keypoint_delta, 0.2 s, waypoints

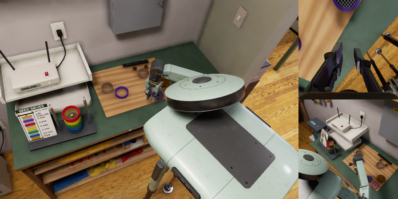R 123 1052 795, -1 100 -1, 84 0 -54, 23. Base. Camera 1975, 8 80 59, 99 -11 0

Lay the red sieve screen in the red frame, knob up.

R540510538501500503500500503 B500500500
